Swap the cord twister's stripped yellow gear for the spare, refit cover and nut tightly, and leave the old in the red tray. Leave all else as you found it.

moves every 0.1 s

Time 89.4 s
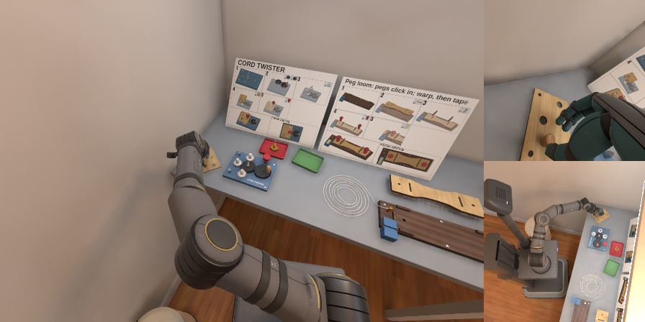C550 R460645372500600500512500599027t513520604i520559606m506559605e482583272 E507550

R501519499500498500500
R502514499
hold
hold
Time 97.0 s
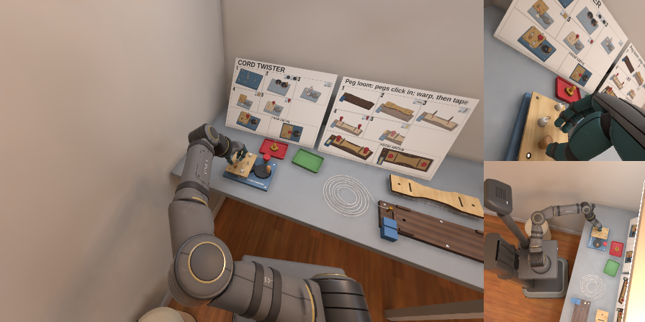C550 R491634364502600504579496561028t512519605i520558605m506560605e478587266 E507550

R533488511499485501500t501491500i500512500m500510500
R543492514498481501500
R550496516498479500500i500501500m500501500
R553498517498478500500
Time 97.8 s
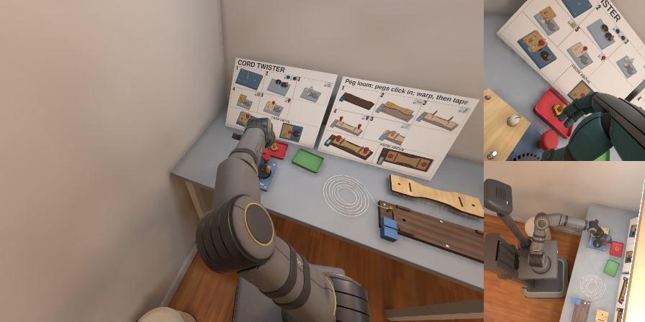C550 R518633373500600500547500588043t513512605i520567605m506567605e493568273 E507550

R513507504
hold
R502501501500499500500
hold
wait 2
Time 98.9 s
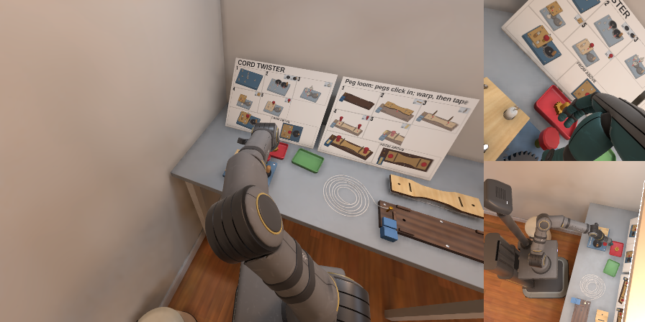C550 R520637374500600500543500590043t513512605i520567605m506567605e496567276 E507550

R501513501
hold
hold
R501500500
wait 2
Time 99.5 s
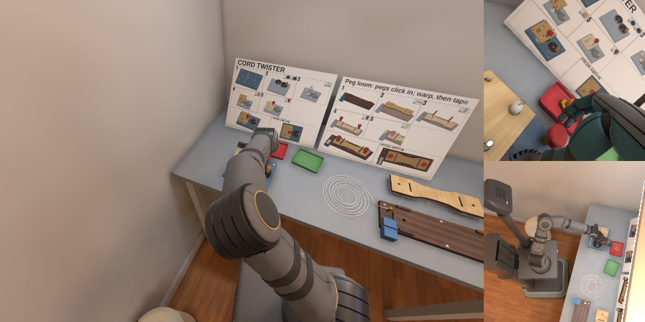C550 R520642374500600500543500590043t513512605i520567605m506567605e495568277 E507550

Rt500506500i500495500m500495500
hold
Ri500495500m500495500
Rt500505500i500495500m500495500
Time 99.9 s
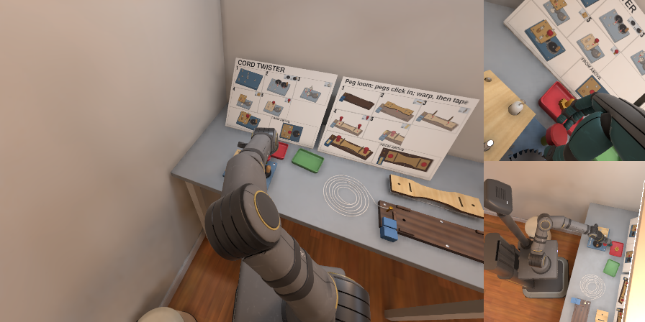C550 R520642374500600500543500590032t513517605i520562605m506562605e496568277 E507550

Rt500504500i500495500m500495500
Rt500504500i500495500m500495500
Rt500504500i500495500m500495500
Rt500501500i500499500m500499500
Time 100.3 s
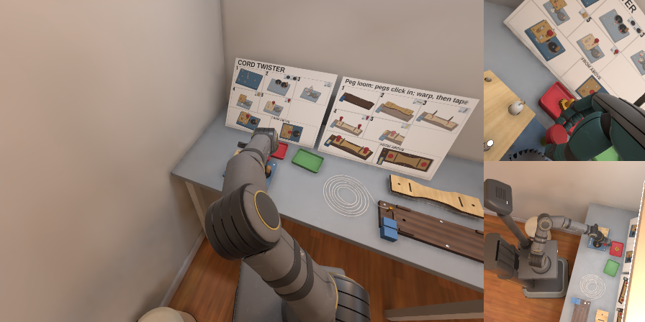C550 R520642374500600500543500590026t513519605i520557606m506557606e496568277 E507550

Rt500507498i500498499m500498499
Rt501512497i499496499m500496498
Rt501515496i499494498m499494497
Rt501513497
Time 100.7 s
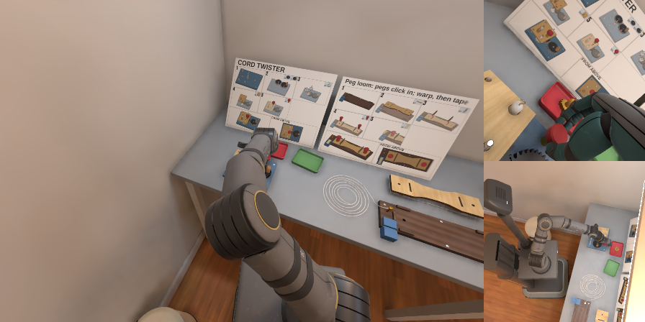C550 R520642374500600500543500590024t513521604i520557605m505557605e496568277 E507550

R501495501t501513497i499493498m500493498
R501488501
R500479500
R498471499
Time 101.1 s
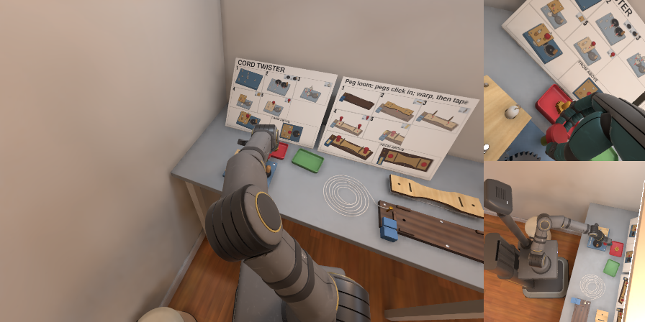C550 R520638374500600500543500590024t513521604i520557605m506557605e496567276 E507550

R493469497
R487472495
R479479492
R470486489
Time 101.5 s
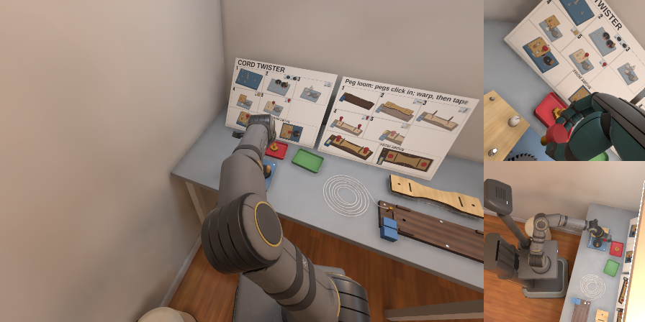C550 R517630372500600500543500590024t513521604i520557605m506557605e495566272 E507550

R465494487
R464501487500499500500
R470506489
R480510493
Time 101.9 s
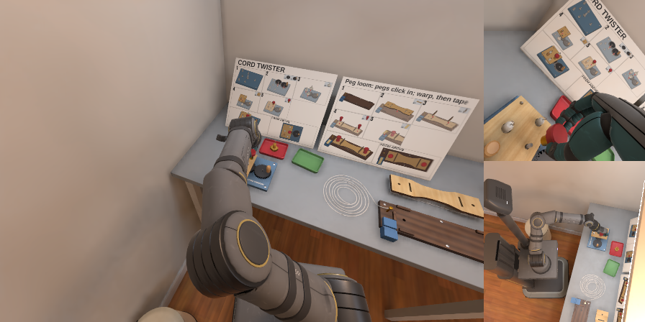C550 R504629368500600500542500591024t513521604i520557605m506557605e491568267 E507550

R489509496
R496507498
hold
hold
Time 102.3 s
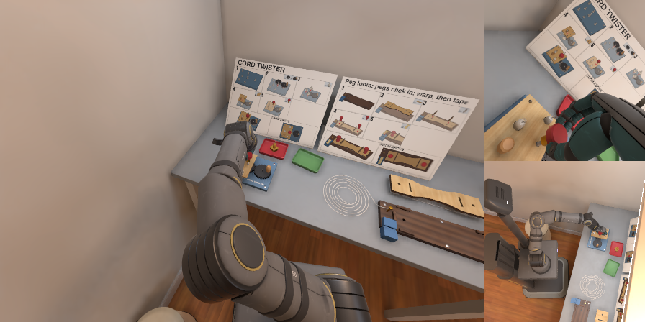C550 R502632367500600500542500591024t513521604i520557605m506557605e489569266 E507550

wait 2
R501500501
R501502500
R501504500
R501506500
R501506500
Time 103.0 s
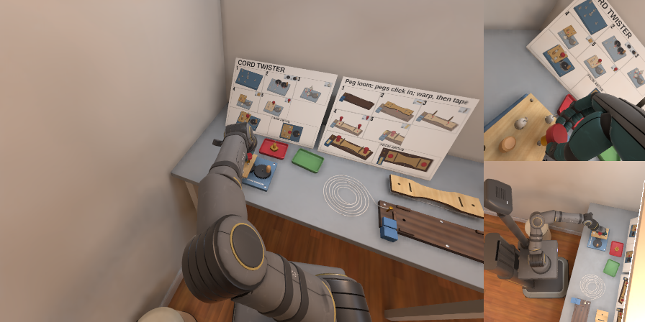C550 R502633367500600500542500591024t513521604i520557605m506557605e489569266 E507550

R501506501
R502506500
R501506501
R501505500
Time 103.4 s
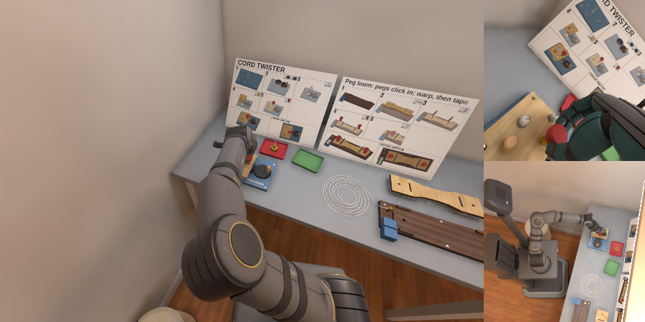C550 R502635367500600500542500591024t513521604i520557605m506557605e489570266 E507550

R501503500
hold
hold
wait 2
R501500500500516500500
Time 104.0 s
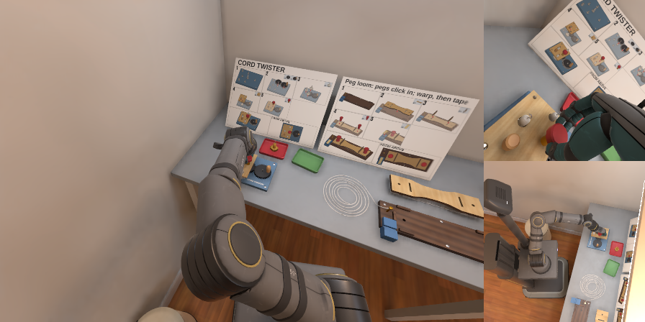C550 R502636367500600500542500591024t513521604i520557605m506557605e489570266 E507550

R501500501500531500500
R501500501500544500500
R501500501500548500500
R501500500500549500500
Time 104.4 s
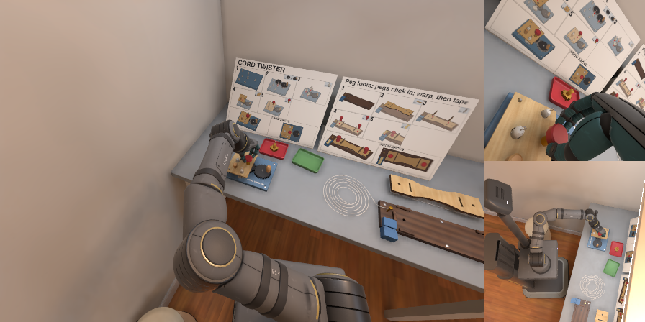C550 R502636367500600500578500562024t512521604i520557605m506557605e482582270 E507550

R501500500500547500500
R501500500500534499500
R501500500500519500500
hold
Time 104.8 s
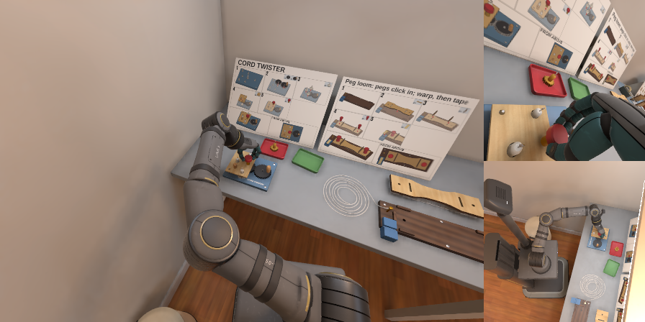C550 R502636367500600500595500530024t512521604i520557605m506557605e481591278 E507550

Rt503514497
hold
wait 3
R502501501
hold
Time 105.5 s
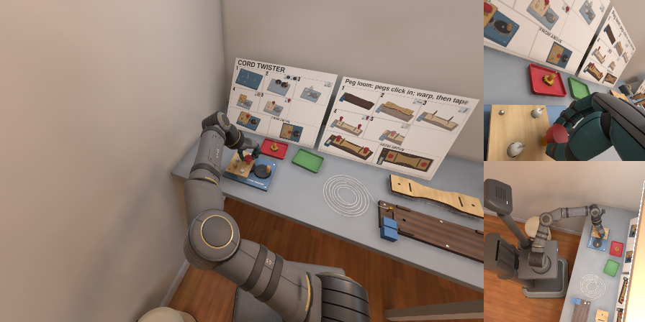C550 R502636367500600500596500529024t513521605i520557605m506557605e481591278 E507550

hold
Rt502511497i500496499m499495498
Rt501504500i500499500m500498500
Rt500499500i500501500m500501500
Rt500499500i500502500m500502500
Rt500499500i500502500m500503500
Rt500498500i500503500m500503500
R501500500t500498500m500503500
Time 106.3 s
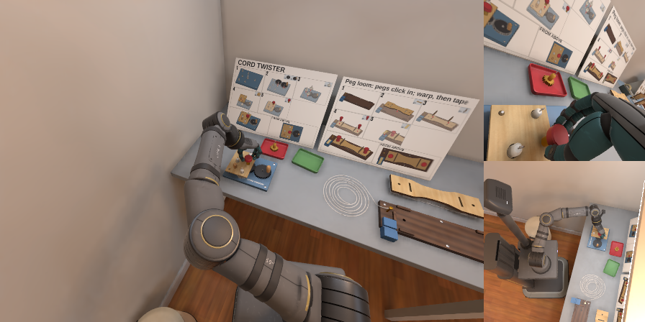C550 R502636367500600500596500529030t512517605i520559605m506560605e481591279 E507550

Rt501498500
hold
Ri500501500m500501500
R500499500
R494499498
R489499495i500501500
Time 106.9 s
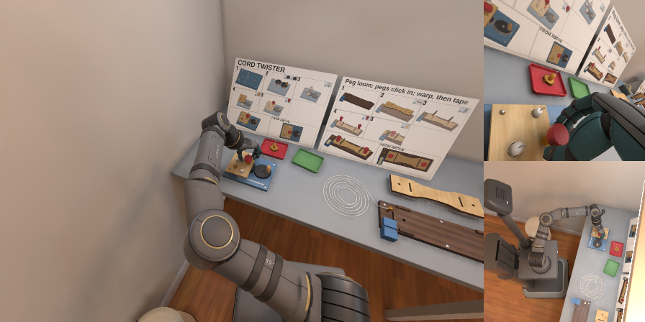C550 R501636367500600500596500529033t513516605i520561605m506562605e481591278 E507550

R491499486
R499500481t500501500
R515500486
R527500498i498492500m500497500
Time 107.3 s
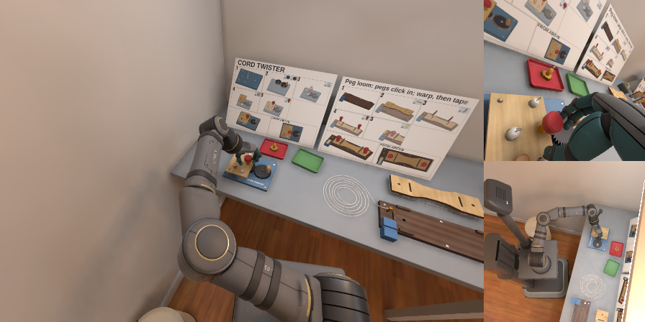C550 R502636363500600500596500529035t513517605i521565605m506563605e480590274 E507550

R523500512i498492500m500499500
R509500521i499498500
R497500527
R493500529i501502500
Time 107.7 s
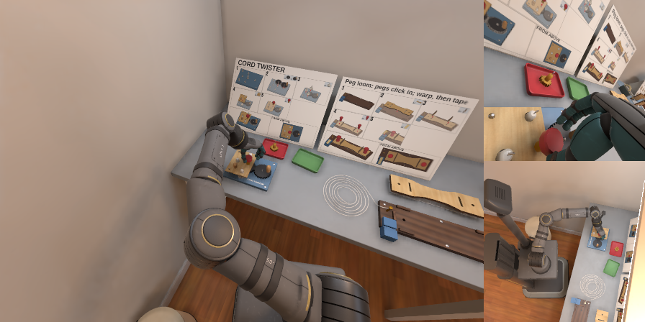C550 R505636369500600500595500530039t506510605i519561605m506562605e482590279 E507550

R484500519t508505500
R475500504t508509499
R478500487t504507499
R491499477t500502500
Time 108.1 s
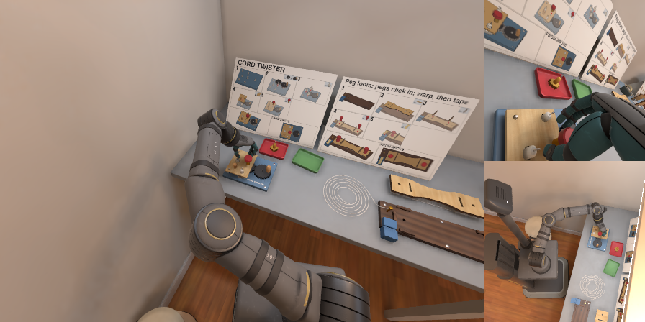C550 R498636370500600500596500529034t515518604i520562605m506566606e482592282 E507550

R504500473t498499500
R509500471
R519500482t499499500i499498500m498492498
R528500496i498493499m499493498
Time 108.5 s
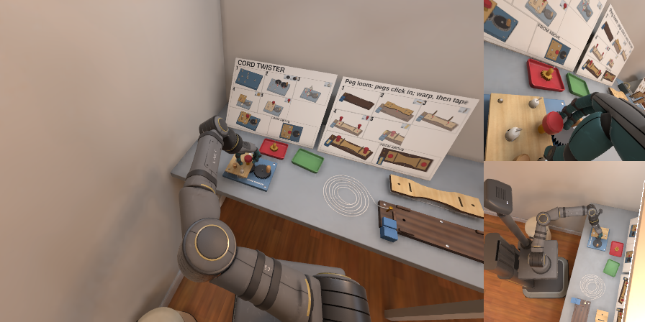C550 R501636363500600501596500530036t513517604i521568606m506563605e479590274 E507550

R523500512i498492499m500499500
R509500521i499498500
R497500527
R493500529i500501500
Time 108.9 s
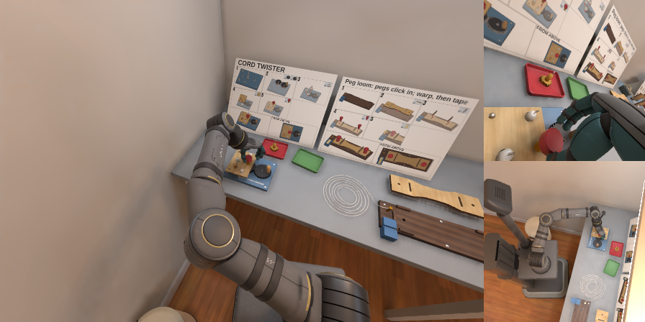C550 R505636369500600500595500530039t507510604i519562605m505561605e482590279 E507550

R484500519t507505500
R475500504t508509500
R478500487t504507500
R491500477t500502500
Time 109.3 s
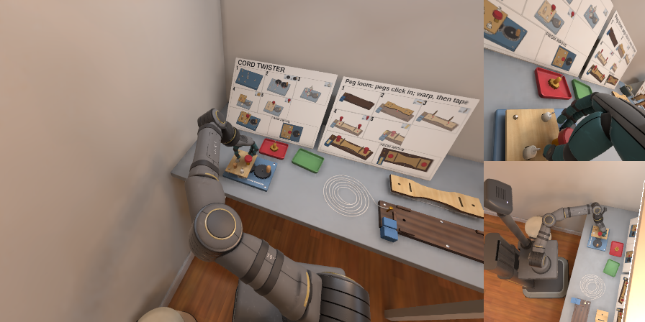C550 R498636370500600500596500529034t514518604i520562605m506566606e482592282 E507550

R504500472t499500500
R509500471
R519500482t499499500m498492498
R528500496i499492500m499494498
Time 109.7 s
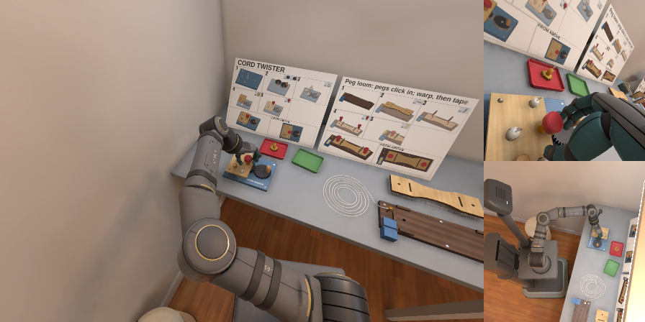C550 R502636363500600500596500530034t513517604i520565605m505562605e480590274 E507550

R523500512i499492500m500499500
R509500521i500498500
R497500527
R493500529m500501500
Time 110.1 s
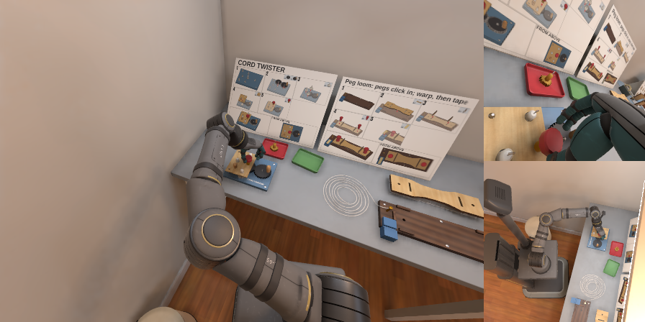C550 R505636369500600500595500530038t506510604i520561605m505562605e482590279 E507550

R484500519t508505500i500501500
R475501504t508509500
R478500487t504507500
R491500477t500502500
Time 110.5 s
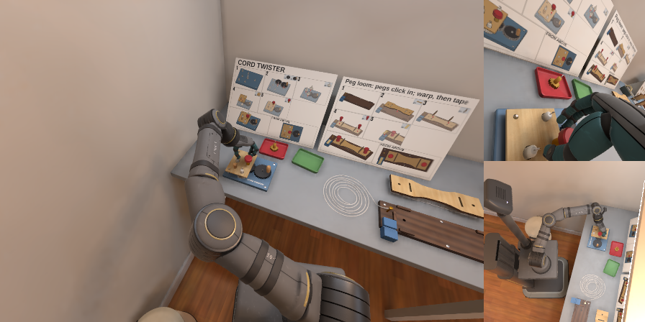C550 R498636370500600500596500529034t514518604i520562605m506566606e482592282 E507550

R504499473t499500500
R509500471m499493499
R519500482t499499500m499491499
R528500496i498492499m499493499
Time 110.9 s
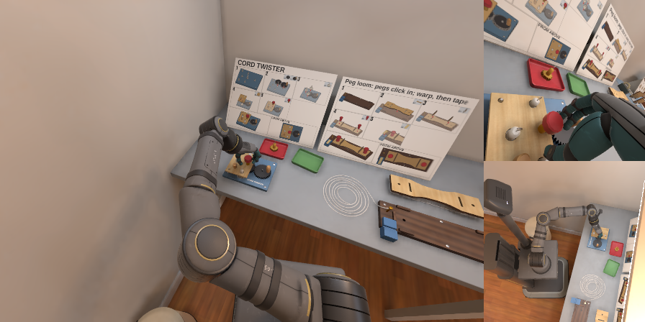C550 R502636363500600500596500530033t513517604i520565605m505561605e480590274 E507550

R523500512i499492499m500499500
R509500522i500498500m500501500
R497500527m500502500
R493500529
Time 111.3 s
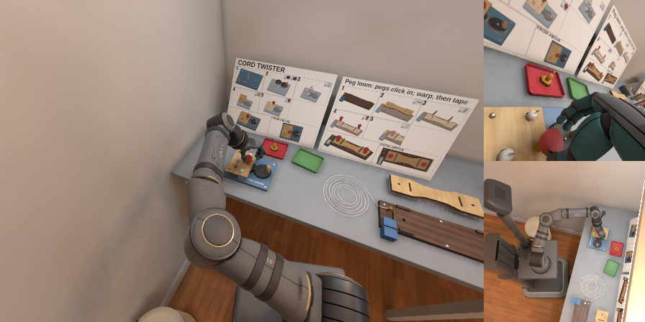C550 R505636369500600500595500530039t506510604i520561605m505561605e482590279 E507550

R484500519t508505500i500501500m500501500
R475500504t508509500
R478500487t504507500
R491499477t500502500
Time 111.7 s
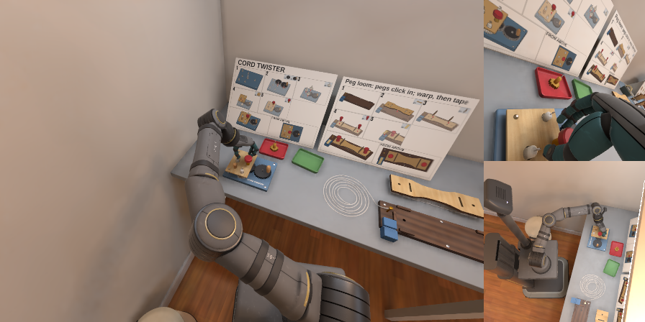C550 R498636370500600500596500529034t514518604i520562605m506566606e482592282 E507550

R504500472t499500500
R509500471m499493499
R519501481t499499500m499491499
R529500496t499499500i498492500m500493499
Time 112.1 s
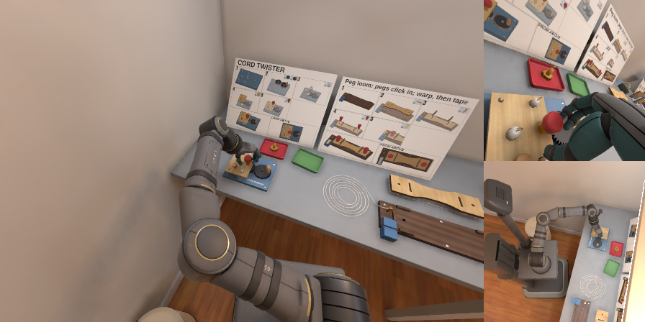C550 R502636363500600500596500530034t513517604i521566605m505561605e480590274 E507550

R523500512i498492500m500499500
R510500522i499497500m500501500
R497500527i500500499m500502500
R493500529i501501500
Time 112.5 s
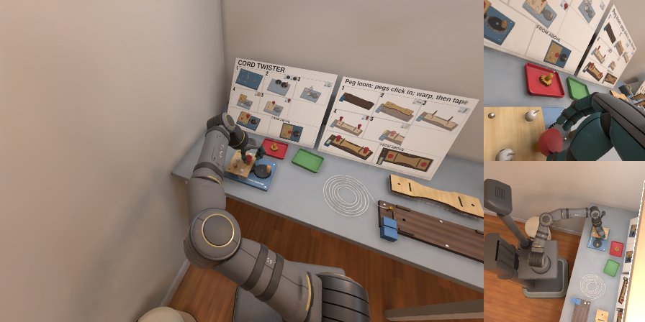C550 R505636369500600500595500530038t506510604i519561605m505561605e482590279 E507550

R483500519t508505500
R475500504t509510500
R478500487
R491500477t500502500
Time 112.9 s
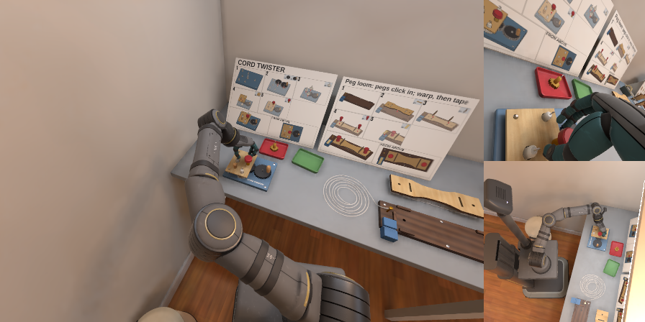C550 R499636370500600500596500530033t515518604i520562605m506566606e482592282 E507550

R504500472t498499500
R509500471
R519500482m499492499
R528500497i497492499m499494499
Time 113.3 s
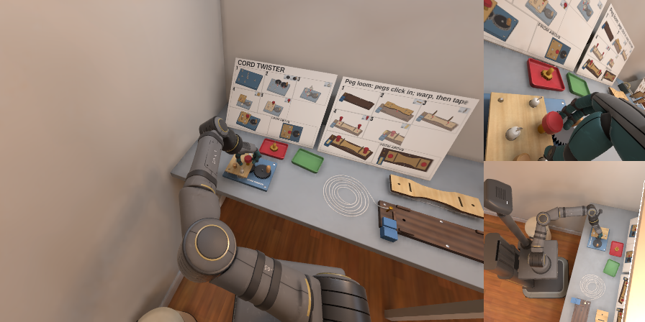C550 R502637363500600500596500530034t513517604i521565606m505562605e480590274 E507550

R523500512i498492499m500499500
R509500521i499498499
R497500527
R496500529i500501500m500501500
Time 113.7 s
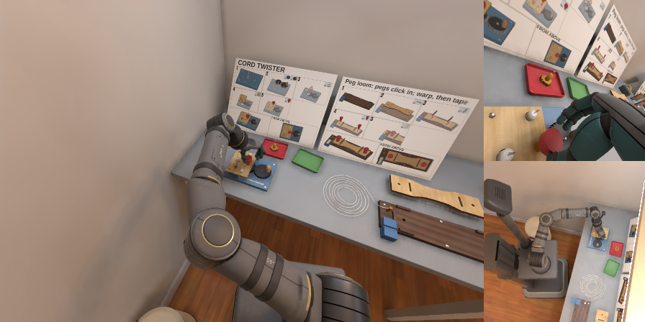C550 R505636369500600500595500530038t506510604i520561605m505561605e482590279 E507550

R500500524t507505500
Rt508510500
Rt506511499
Rt503508499
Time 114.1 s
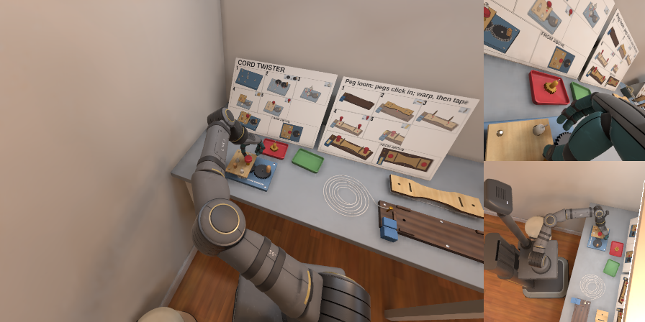C550 R505637373500600500596500529031t515518604i520562605m505562605e484591284 E507550

Rt499501500
Rt498498500
R492500498
R476499493t498498500
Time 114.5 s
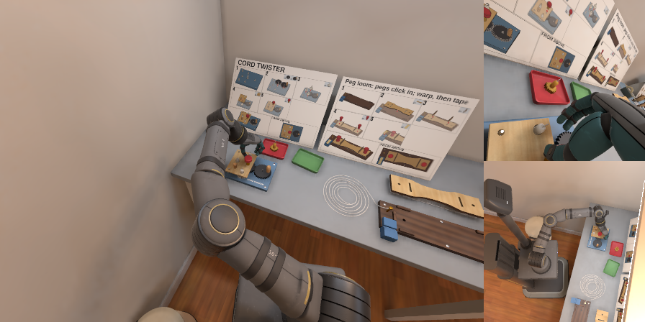C550 R504637373500600500596500529032t514518604i520562605m505562605e484591284 E507550

R472500486
R483499479
R499499474
R506500470
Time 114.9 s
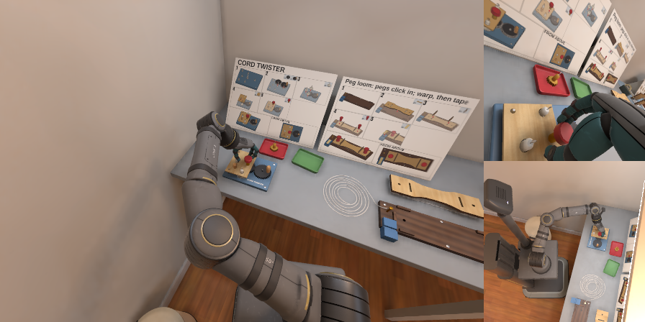C550 R499636367500600501596500530037t513517604i520565605m506569606e481591279 E507550

R513500475m499491499
R525501488i499494500m499491499
R527500505i498490500m500496500
R517500518m499500500
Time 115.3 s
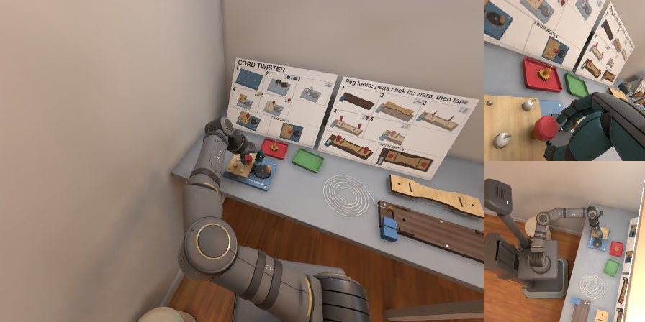C550 R506637364500600500596500529031t513517604i520562605m505560605e480589274 E507550

R503500525i500499500m500502500
R496500529
R489500525t506503501
R478500512t508507501i500501500
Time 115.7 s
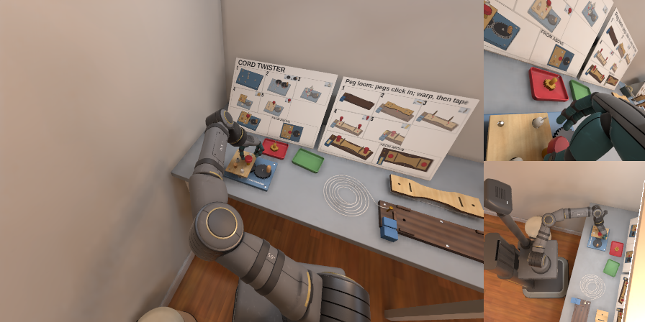C550 R504637371500600500596500530039t509510604i520561605m505562605e483591282 E507550

R475500495t507509500
R484500481t502503500
R498500474t499500500
R506500470t498499500
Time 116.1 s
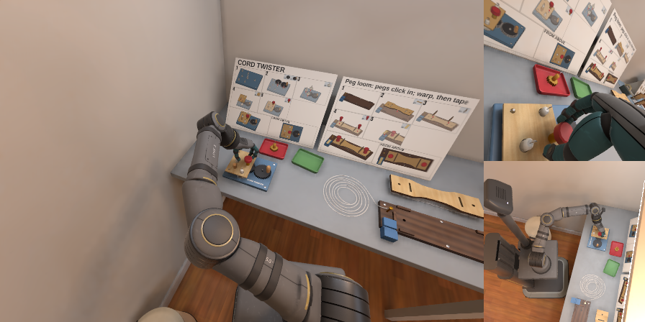C550 R499637367500600501596500530037t514517605i521565606m506569606e481591279 E507550

R513500476m499491499
R525500489m499491499
R527500505i498490499m500496499
R517500517m500501500
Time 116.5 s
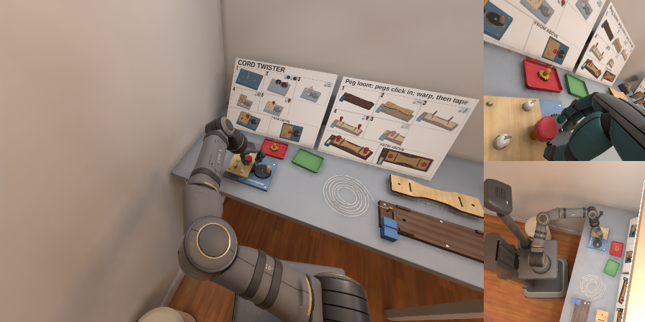C550 R506637364500600500596500529031t513517605i520562605m505560605e480589274 E507550

R502500524i500499500m500502500
R496500529
R489500525t505503500
R478500512t508507500
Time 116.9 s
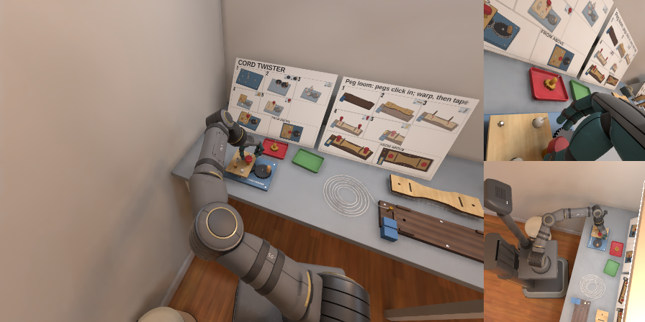C550 R504637372500600500596500529037t511512605i520561605m505562605e483591282 E507550

R475500495t506509499
R483500481t502504500
R498499474t499500500
R506500470
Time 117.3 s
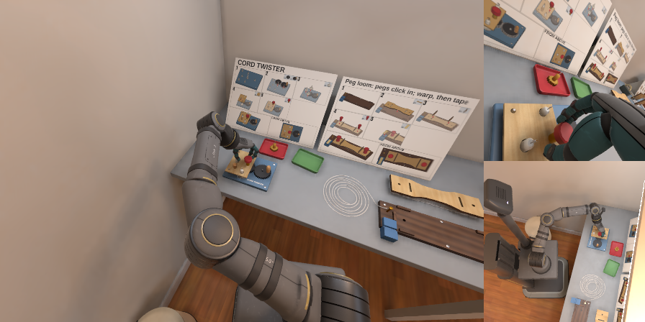C550 R499637367500600501595500530037t514517604i521564606m507570606e481591279 E507550

R513500475m499491499
R526500487m499490498
R528500504i497491499m500495499
R517499518i499494499m499500500
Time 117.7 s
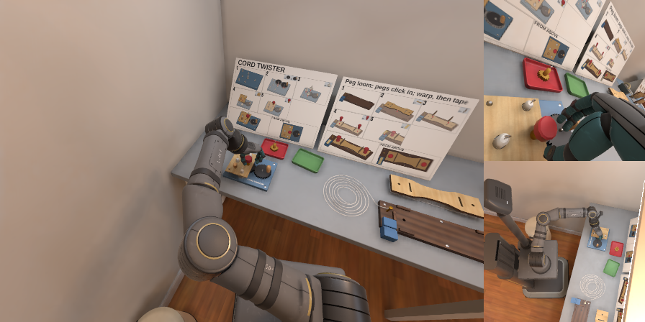C550 R506637364500600500596500529032t513517604i520562605m505560605e480589274 E507550

R502500525i500499500m500502501
R496500529
R488500524t506503500
R477500512t512506501i500501500
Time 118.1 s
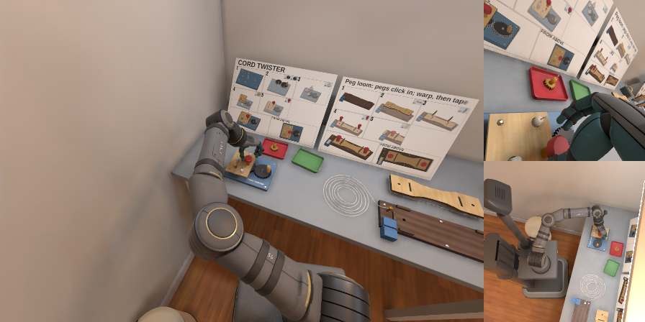C550 R504637372500600500595500530038t508511604i520562605m505562606e483591282 E507550

R475500496t512510500
R484500482t504504500
R498499475t499501500
R506500470t498499500m499496499
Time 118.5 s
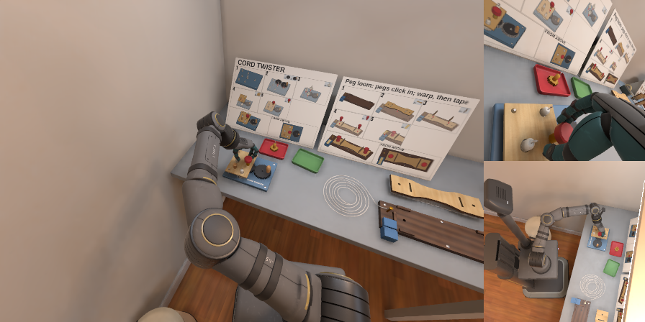C550 R499637367500600501595500530037t514517605i521564605m507570607e481591279 E507550

R514499475t498499500m498491498
R526500486i498496500m498489498
R527499503i497491499m499495498
R516500517m500500499
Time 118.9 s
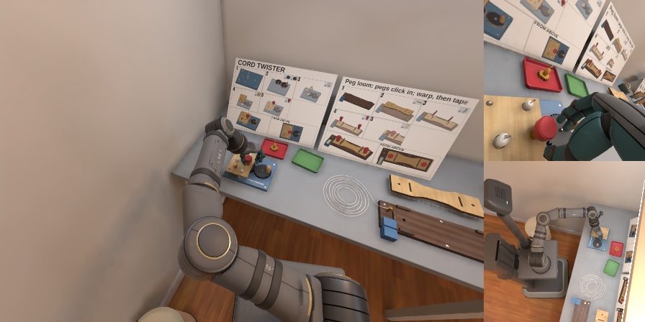C550 R506637364500600500596500529031t513517604i520562605m505560604e480589274 E507550

R500500519i500499500m500502500
R489500512
R488500505500488500500
R492500501500466500500t507503500
